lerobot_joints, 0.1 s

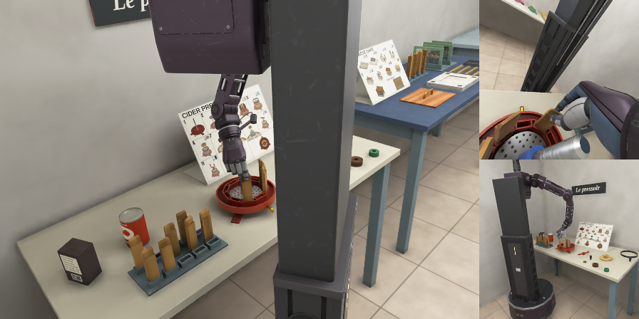R joints 29 64 -101 76 129 -46 -133, 151 -326 127, -17 -2 -98, -39 92 5, 0, tips 13 32 104, 13 47 106, 6 36 58, -8 35 51, -18 34 46. Torso joints 868. Base. Camera -186 537 670, 33 -82 -47, -94 -34 -8
{"j1.pos": 29.4, "j2.pos": 64.4, "j3.pos": -100.6, "j4.pos": 76.4, "j5.pos": 128.6, "j6.pos": -46.1, "j7.pos": -133.4, "grip.pos": 0, "thumb_x.pos": 12.8, "thumb_y.pos": 32.2, "thumb_z.pos": 104.4, "index_x.pos": 13.5, "index_y.pos": 46.8, "index_z.pos": 105.6, "middle_x.pos": 5.7, "middle_y.pos": 36.3, "middle_z.pos": 57.7, "ring_x.pos": -8.5, "ring_y.pos": 34.8, "ring_z.pos": 50.6, "little_x.pos": -18.4, "little_y.pos": 34.0, "little_z.pos": 45.9, "t1.pos": 868.2, "forward.pos": 0.0, "left.pos": 0.0, "turn_left.pos": 0.0}

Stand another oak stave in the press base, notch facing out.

{"j1.pos": 29.0, "j2.pos": 64.0, "j3.pos": -100.4, "j4.pos": 75.7, "j5.pos": 128.8, "j6.pos": -46.1, "j7.pos": -133.8, "grip.pos": 0, "thumb_x.pos": 12.8, "thumb_y.pos": 32.2, "thumb_z.pos": 104.4, "index_x.pos": 13.5, "index_y.pos": 46.8, "index_z.pos": 105.6, "middle_x.pos": 5.7, "middle_y.pos": 36.3, "middle_z.pos": 57.6, "ring_x.pos": -8.6, "ring_y.pos": 34.4, "ring_z.pos": 50.8, "little_x.pos": -18.1, "little_y.pos": 33.5, "little_z.pos": 46.4, "t1.pos": 868.2, "forward.pos": 0.0, "left.pos": 0.1, "turn_left.pos": 0.0}
